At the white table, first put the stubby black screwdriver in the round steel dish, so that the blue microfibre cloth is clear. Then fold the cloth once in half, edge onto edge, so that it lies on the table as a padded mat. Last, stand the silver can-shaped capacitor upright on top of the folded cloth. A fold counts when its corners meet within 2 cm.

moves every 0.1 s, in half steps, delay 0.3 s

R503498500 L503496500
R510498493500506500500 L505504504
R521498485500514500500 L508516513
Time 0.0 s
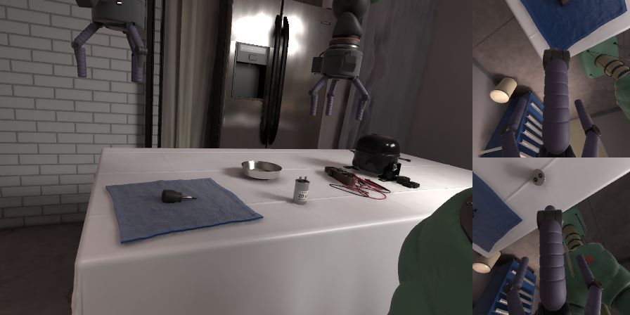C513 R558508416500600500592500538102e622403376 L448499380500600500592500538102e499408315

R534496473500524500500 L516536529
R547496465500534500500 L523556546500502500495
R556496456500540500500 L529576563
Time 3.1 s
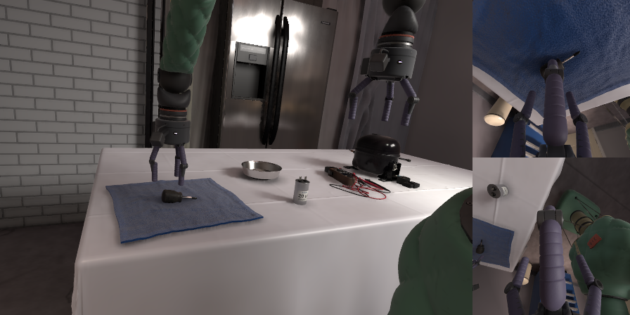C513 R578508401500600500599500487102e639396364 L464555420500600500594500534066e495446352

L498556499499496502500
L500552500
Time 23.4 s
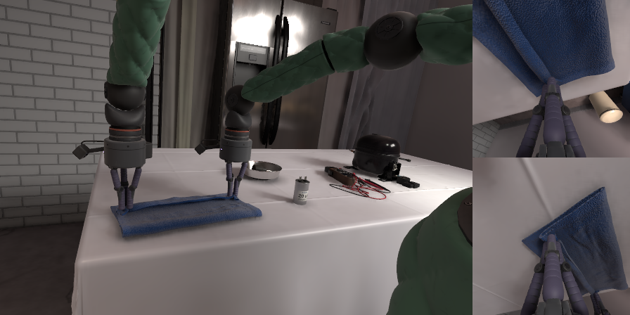C513 R503565432500600499549499413005e571471387 L444565398500600500549500413005e484450341

R503490500 L501490498
R504486498 L503488500
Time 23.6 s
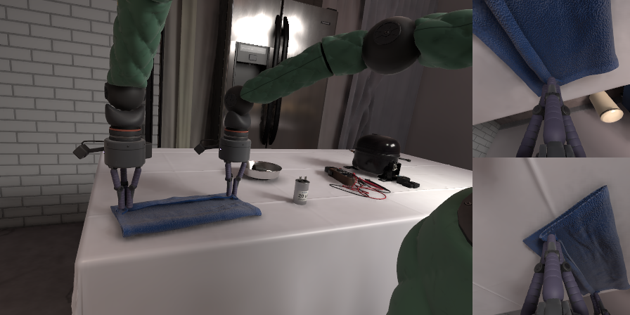C513 R503565433500600500549500413005e571472387 L443565399500600499549499413006e484451342

R504482498 L503482500
R504466498 L503468500
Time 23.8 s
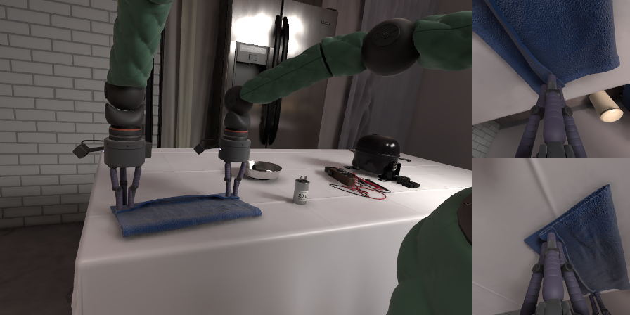C513 R502565433500600500549500413026e571472387 L443565399500600499549500413029e484451342

R502450497 L504450498
R502430497 L504430498
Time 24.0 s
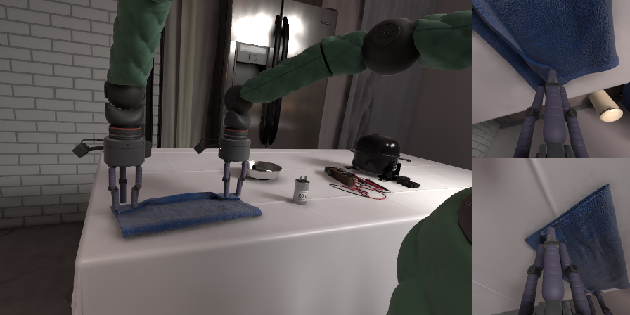C513 R502564433500600500549500413030e571471387 L443564399500600499549500413030e484450341

R504416498 L502416497
R504416498 L503414500
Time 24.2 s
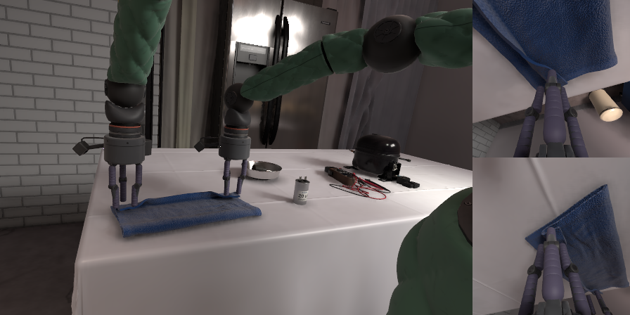C513 R502562433500600500549500413030e571469387 L443562399500600499549500413030e484448341

R504424498 L503424500
R502448497 L503446500
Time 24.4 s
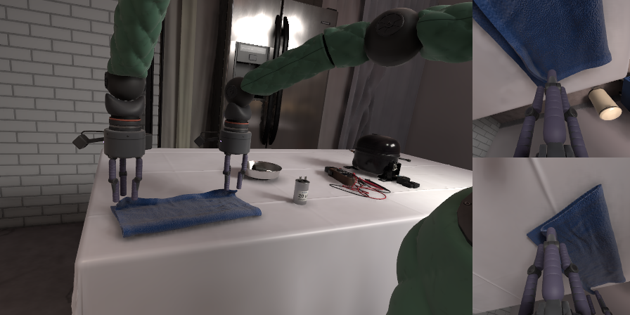C513 R502557433500600500549500413030e572465387 L443557399500600499549500413030e485444340

hold
R504486498
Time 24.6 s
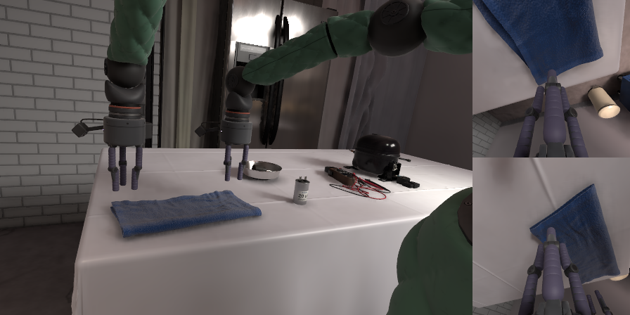C513 R502550433500600500549500413030e573461387 L443550399499600500549500413030e486440338

hold
hold
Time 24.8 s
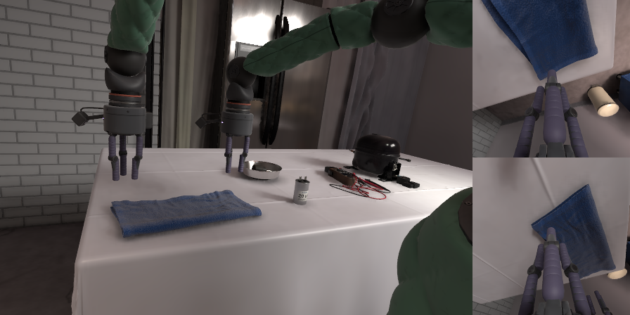C513 R502546433500600500549500413030e573459387 L443546399500600499549500413030e487439338

hold
hold
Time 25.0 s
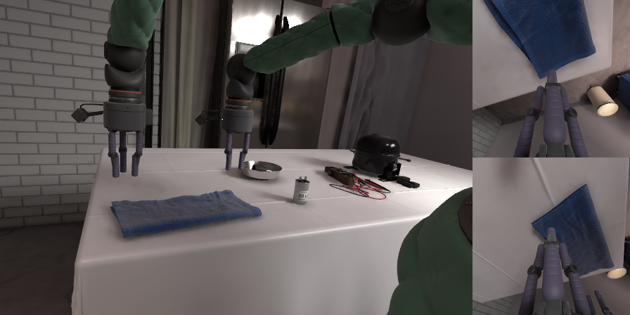C513 R502546433500600500549500413030e573459387 L443546399500600499549500413030e487439338

hold
hold
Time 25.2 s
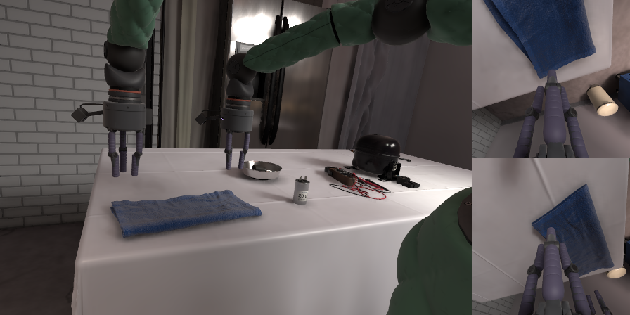C513 R502546433500600500549500413030e573459387 L443546399500600499549500413030e487439338

hold
R505496496
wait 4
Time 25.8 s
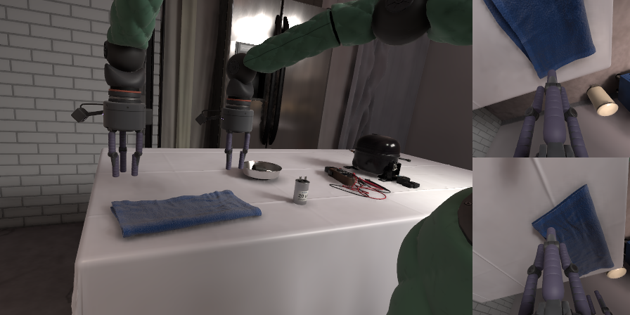C513 R503546433500600500549500413030e573458387 L443546399500600499549500413030e487439338

R520496502500500500505 L498492499502500501523
R541494505500500500517 L493488500502500501540
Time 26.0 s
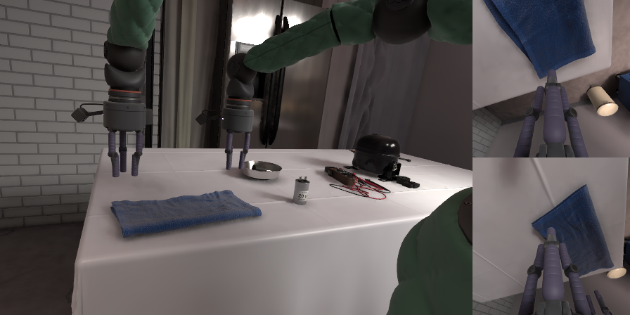C513 R503546433500600500549500413030e573458387 L443546399500600499549500413030e487439338

R573492511 L486480499500500500540
R600488515500502500529 L480474500500500500540
R624486520 L473468503500500500540
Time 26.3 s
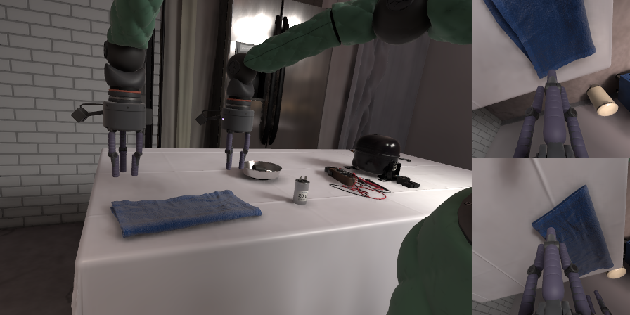C513 R504546433500600500549500413030e575457387 L443546399500600500549500413030e487439338

R640486522500500500515 L468464504500500500540
R647486522 L468464504500500500527
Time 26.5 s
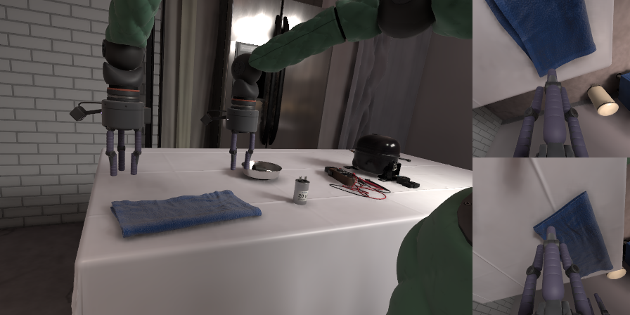C513 R511545434500600500549500413057e579451389 L441544399500600500549500413056e486439338

R650488521498500499508 L470468503
R644492522 L476474502
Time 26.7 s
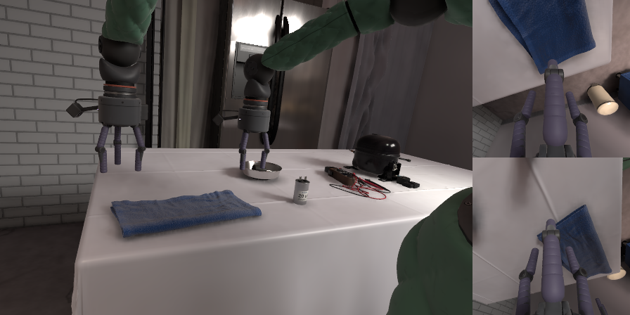C513 R521544436500600500548500412066e587444392 L438541400500600500549500413094e486439338

R634496520 L483478503
R607506515 L492486501
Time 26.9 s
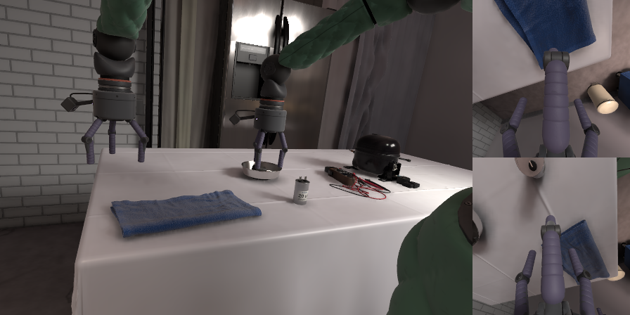C513 R530544438500600500549500413073e595438394 L436540400500600499549500413102e486440338

R578514512501500498500 L496490499
R545514505
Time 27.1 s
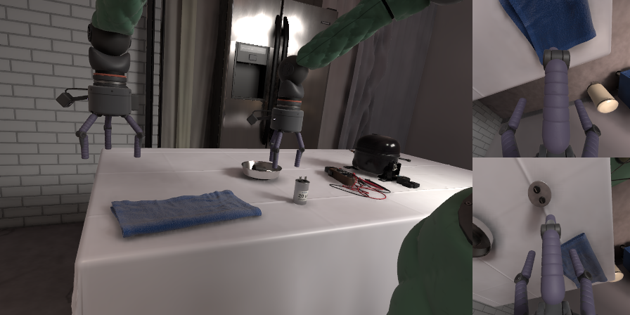C513 R541543440500600500548500412074e602434395 L434538400500600499549500413102e485441338

hold
R510502500
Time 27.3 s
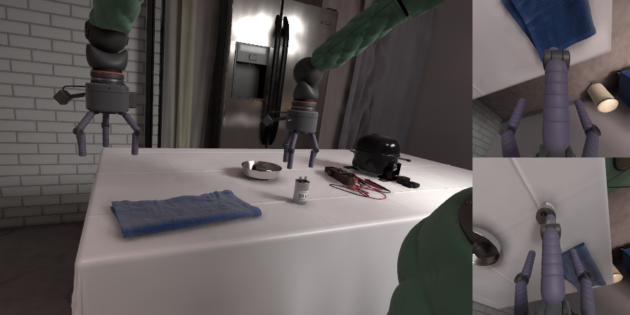C513 R551544441500600500548500412074e607433396 L433537401500600500549500413102e485441338

hold
hold
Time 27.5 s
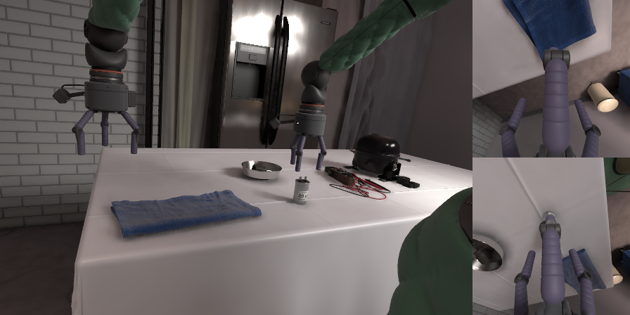C513 R553546442500600500548500412074e608433396 L433537401500600499549500413102e485441338

hold
R500512503
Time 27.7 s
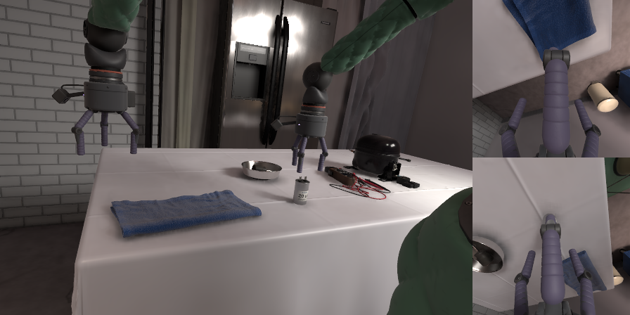C513 R553546442501600500548500412074e608433396 L433537401500600500549500413102e485441338

R498530506500500500497
R499558509499498502500
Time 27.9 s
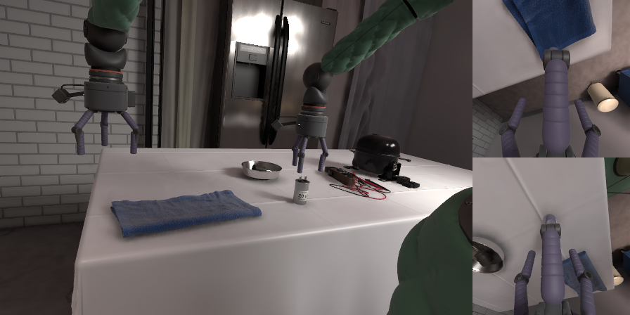C513 R553546442501600500548500412074e608433397 L433537401500600500549500413102e485441338

R498576506499498502486
R500576503
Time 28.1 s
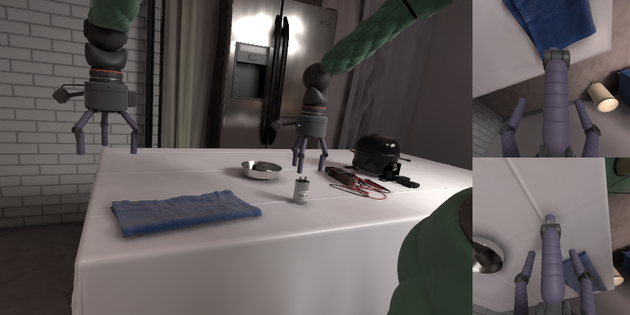C513 R553549442501600500548500412074e608434397 L433537401500600500549500413102e485441338

R502564501502500501460
R502540501502500501460
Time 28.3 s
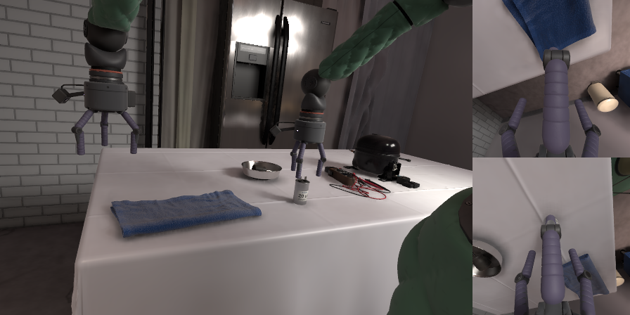C513 R553553443500600500549499413061e606438399 L433537401500600500549500413102e485441338

R503520500502500501460
R502510497500500500460
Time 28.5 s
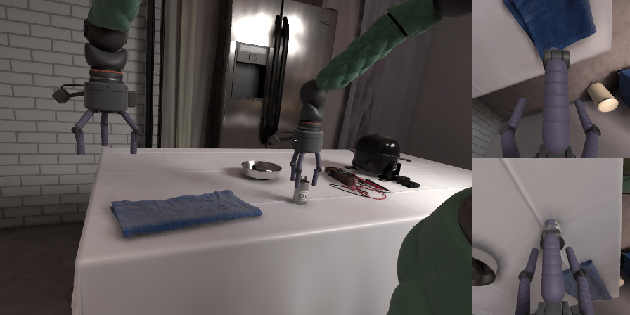C513 R553560443500600500549499413045e605442400 L433537401500600500549500413102e485441338

R502510497
R502512497
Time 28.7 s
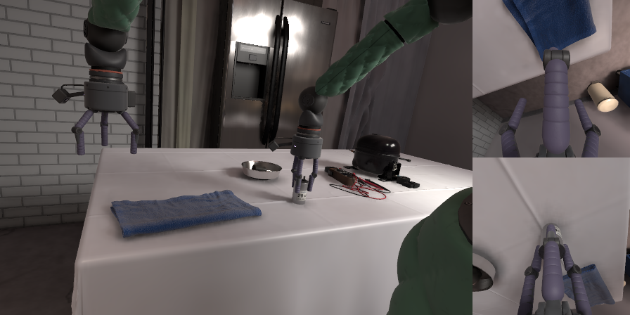C513 R553561443500600500549500413039e605444401 L433537400500600500549500413102e485441338

hold
R502510497
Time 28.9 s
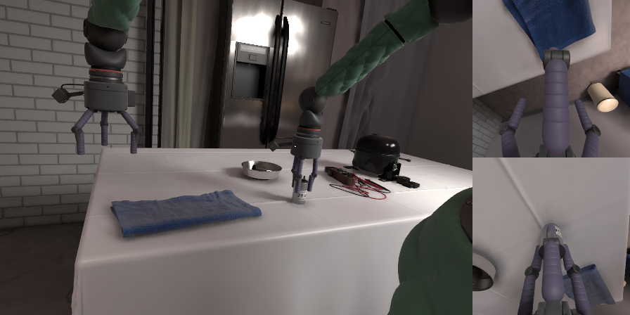C513 R553561443500600500549500413038e605444401 L433537400500600500549500413102e485441338

R502506497
R502492497
R502476497
R502456497
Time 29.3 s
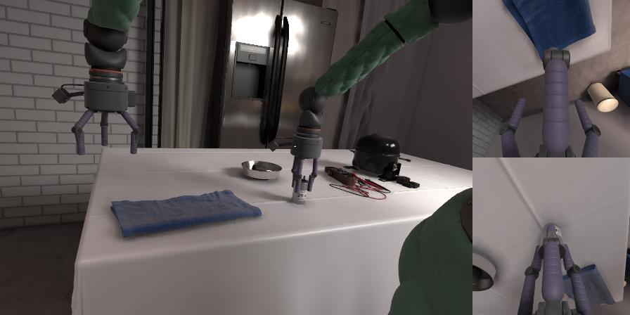C513 R553561444500600500549500413038e605444401 L433537400500600500549500413102e485441339

R502438497 L504494498
R504448498
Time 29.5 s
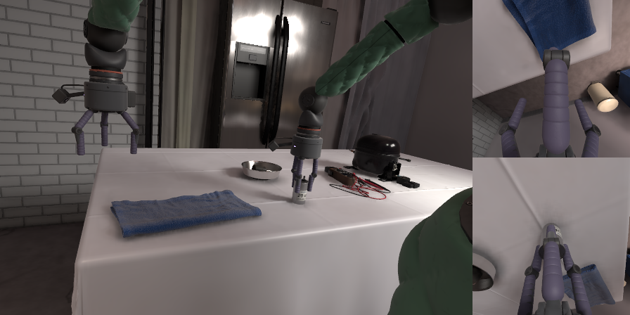C513 R553561443500600500549500413038e605443400 L433537401500600499549500413102e485441339

R504468498
hold
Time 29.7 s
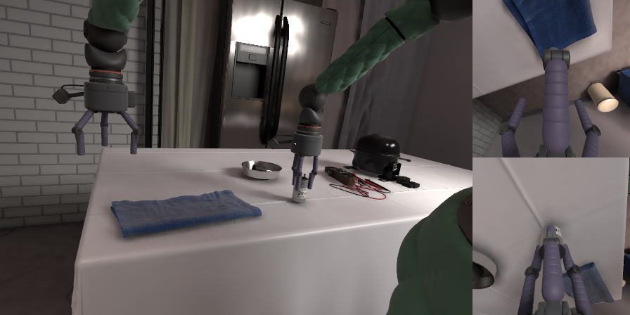C513 R552555443500600500549500413038e606441399 L433537401500600500549500413102e485441338

hold
hold
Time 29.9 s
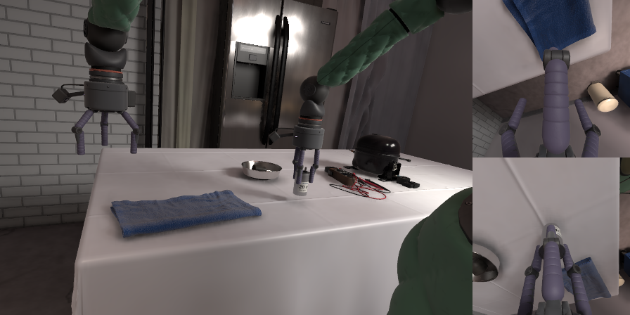C513 R553553443500600500549500413038e606439399 L433537401500600500549500413102e485441338

hold
R487494493
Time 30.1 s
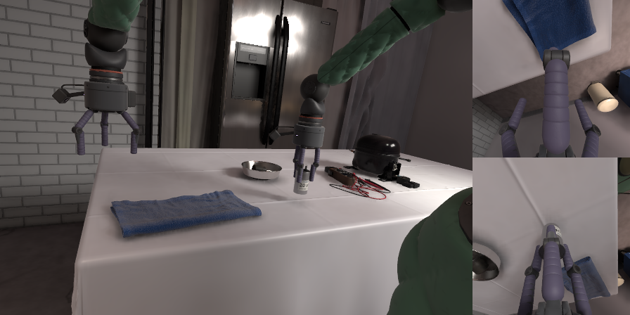C513 R553553443500600500549499413038e606438399 L433537401500600499549500413102e485441338

R471496486
R443496474e459508492
R418494463
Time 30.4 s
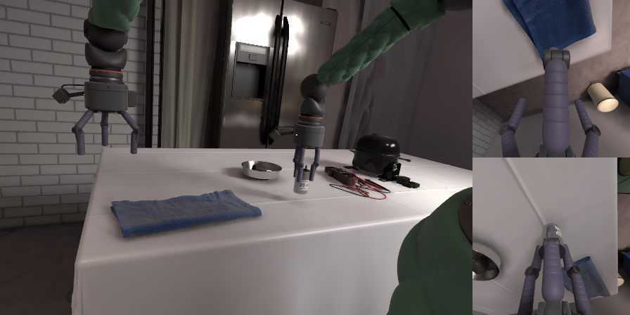C513 R552553443500600500549499413038e606438399 L433537401500600500549500413102e485441338

R398494454
R384494449500500503500
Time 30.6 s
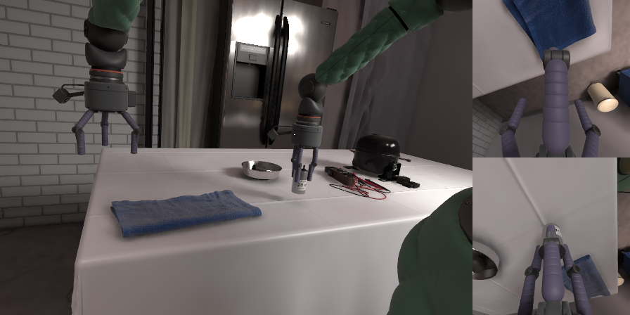C513 R547553441500600500549500413038e604439398 L433537401500600500549500413102e485441338

R376494446
R372494445
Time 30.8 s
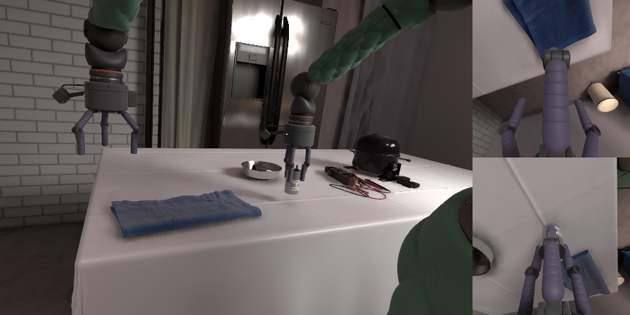C513 R539552438501600500549499413038e599440397 L433537401500600500549500413102e485441338

R372494442
R372496442
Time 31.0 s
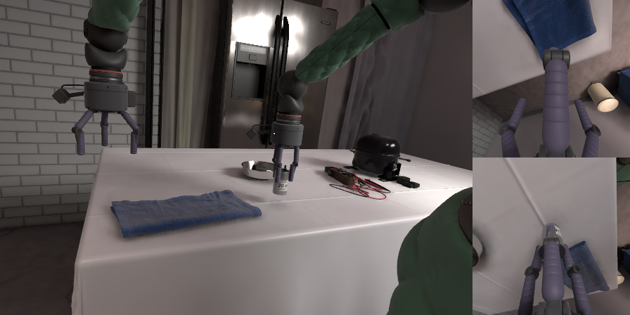C513 R532552434500600500549500413038e592442394 L433537401500600500549500413102e485441338

R373498443
R375502445
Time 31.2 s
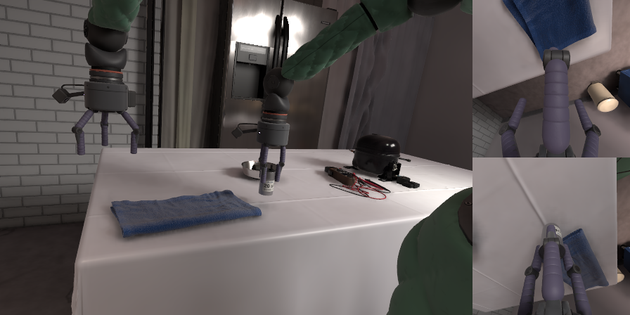C513 R521552430500600500549500413038e585445391 L433537401500600500549500413102e485441338

R383512448
R396520452
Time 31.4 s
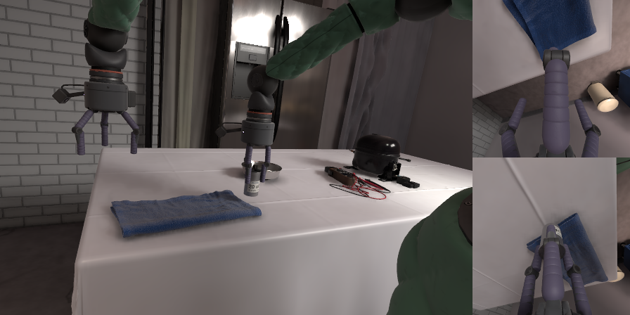C513 R508552425500600500549500413038e579450387 L433537401500600500549500413102e485441338

R424528462
R450530474
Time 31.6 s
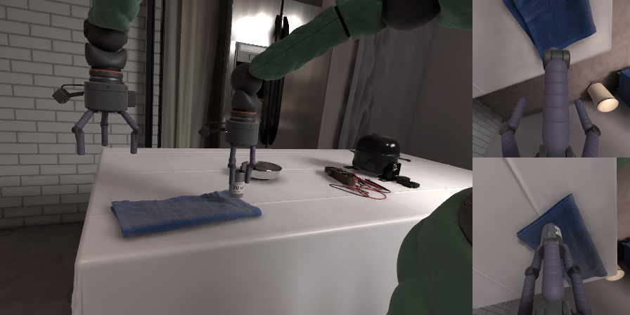C513 R499553421500600500549500413038e572456384 L433537401500600500549500413102e485441338

R475530487
R489526492502500501511
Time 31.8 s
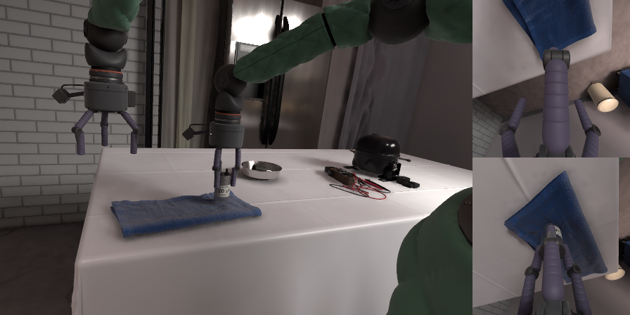C513 R493555418500600500549500413038e567463380 L433537401500600500549500413102e485441338

R498518496
R501510496502500501523
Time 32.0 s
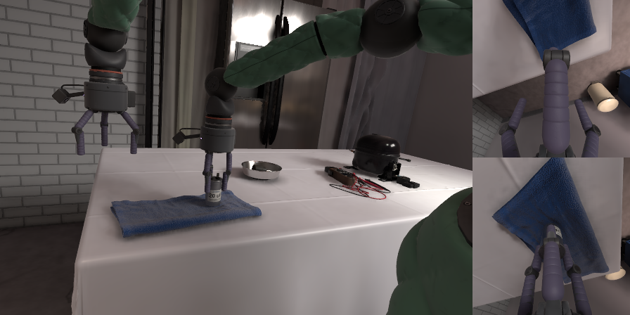C513 R490559417500600500549500413038e565468379 L433537401500600500549500413102e485441338

hold
R504502498500500500524
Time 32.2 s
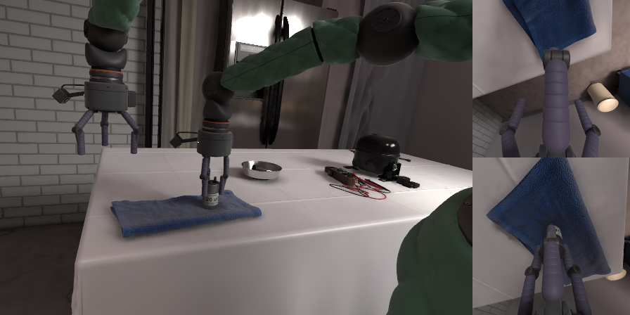C513 R490559417500600500549500413038e564470378 L433537401500600500549500413102e485441338

R504494501
R506492499
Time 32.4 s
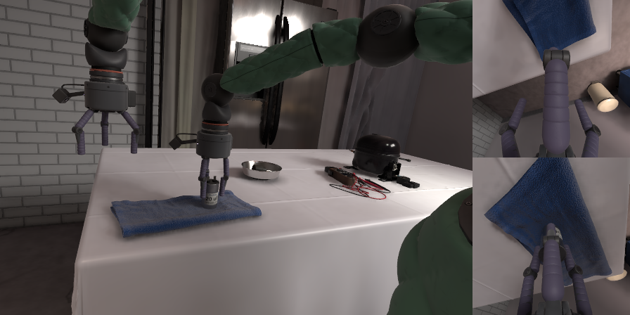C513 R489561417500600500549500413066e564471378 L433537401500600499549500413102e485441338

hold
R504494498
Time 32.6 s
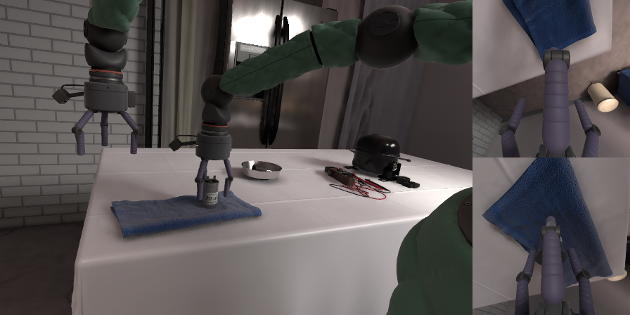C513 R489561417500600500549500413068e564471378 L433537401500600500549500413102e485441338

hold
hold
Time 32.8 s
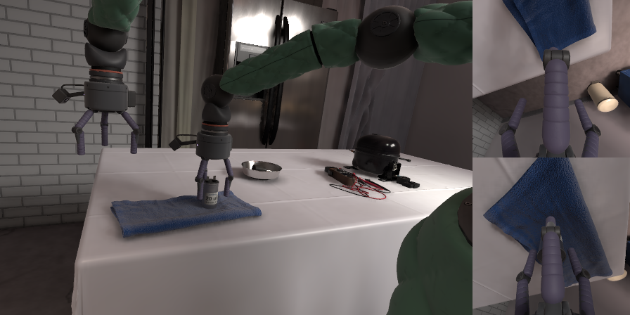C513 R490560417500600500549500413068e564470378 L433537401500600500549500413102e485441338

R504484498500500500504
R504472498500500500513
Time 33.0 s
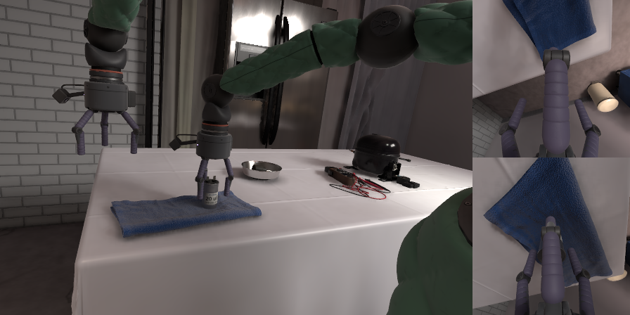C513 R490560417500600500549500413068e564470378 L433537401500600500549500413102e485441338

R504450498
R504434498500500500522
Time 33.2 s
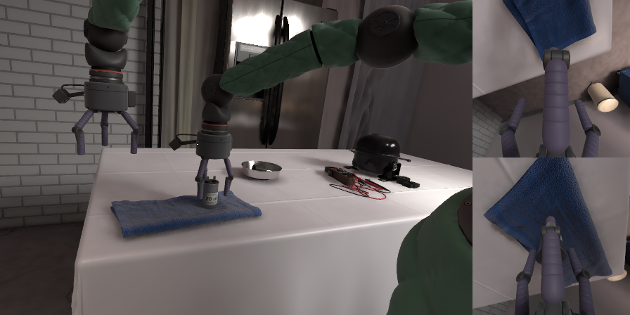C513 R490560417500600500549500413068e564470378 L433537401500600500549500413102e485441338

R504412498
R508394496500500500509
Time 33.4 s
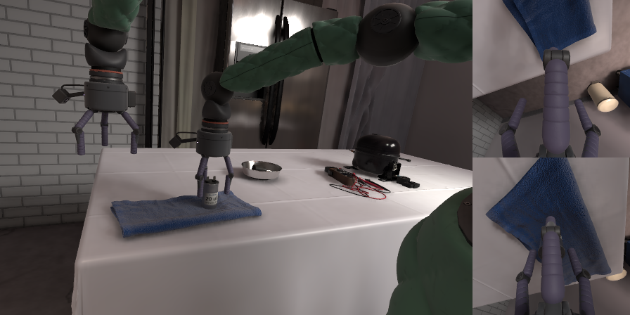C513 R490556417500600500549500413085e564468378 L433537401500600500549500413102e485441338

R522386486
R539388476499500502505
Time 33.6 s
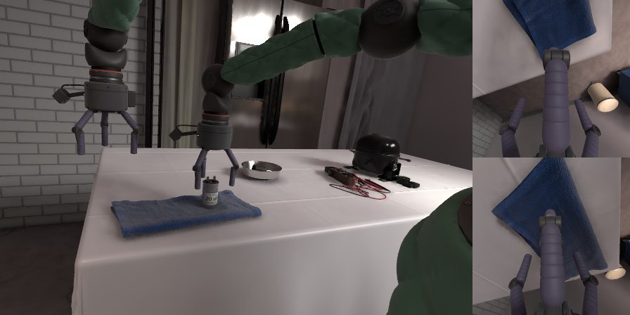C513 R489552417500600500549500413091e565464378 L433537401500600500549500413102e485441338

R557406465
R566424459
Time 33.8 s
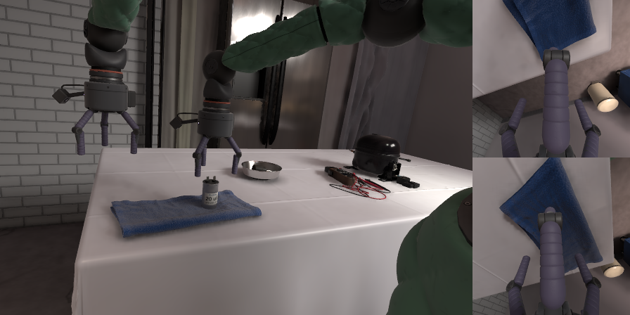C513 R491541416500600500549501413101e566457378 L433537401500600499549500413102e485441338

R562446461
R549462469
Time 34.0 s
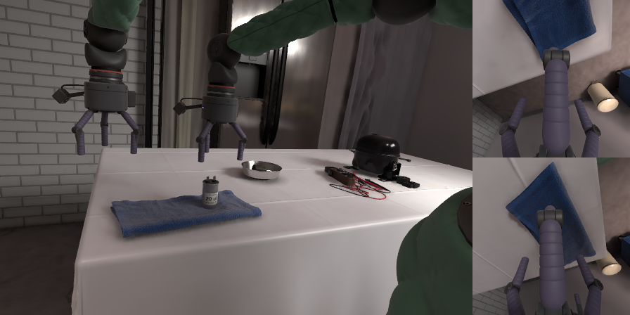C513 R494535414499600500549501413102e570447377 L433537401500600499549500413102e485441338

R531476481
hold
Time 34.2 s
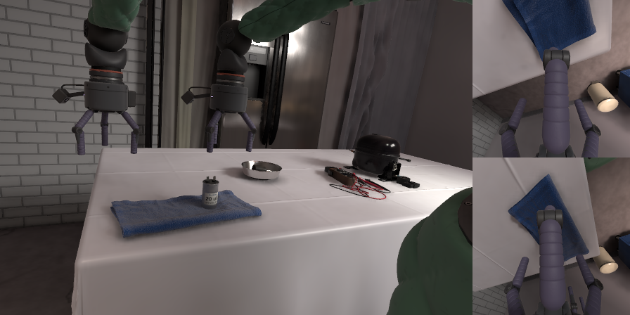C513 R499530411499600500549501413102e575438377 L433537401500600499549500413102e485441338

hold
hold
